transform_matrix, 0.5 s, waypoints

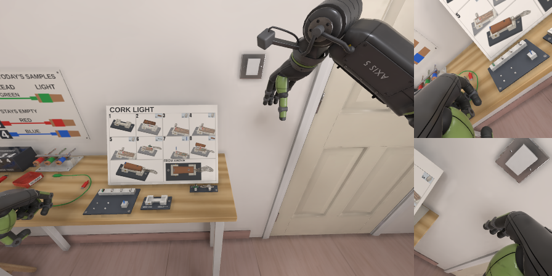R 549 -203 1109, 0 0 -100, 100 0 0, 96, tips 15 -12 123, 21 106 124, 4 106 125, -13 107 122, -28 104 102. L 341 402 897, 4 1 -100, -100 1 -4, 20, tips 17 -22 106, 17 -72 108, 6 -44 74, -10 -40 66, -22 -39 60. Base. Camera 110 0 1275, 86 -2 -52, -2 -100 0
right matrix: 0.000 1.000 -0.003 0.549 1.000 0.000 0.000 -0.203 0.000 -0.003 -1.000 1.109; gripper: 0.096; thumb: 0.015 -0.012 0.123; index: 0.021 0.106 0.124; middle: 0.004 0.106 0.125; ring: -0.013 0.107 0.122; little: -0.028 0.104 0.102
left matrix: -0.005 -0.999 0.037 0.341 -1.000 0.005 0.013 0.402 -0.013 -0.037 -0.999 0.897; gripper: 0.020; thumb: 0.017 -0.022 0.106; index: 0.017 -0.072 0.108; middle: 0.006 -0.044 0.074; ring: -0.010 -0.040 0.066; little: -0.022 -0.039 0.060
base: 0.000 0.000 0.000

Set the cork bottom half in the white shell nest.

right matrix: 0.000 1.000 -0.003 0.548 1.000 0.000 -0.001 -0.203 -0.001 -0.003 -1.000 1.109
left matrix: 0.915 -0.404 0.010 0.281 -0.404 -0.914 0.029 0.492 -0.002 -0.031 -1.000 0.831; gripper: 0.021; index: 0.016 -0.071 0.108; ring: -0.010 -0.041 0.066; little: -0.021 -0.039 0.060
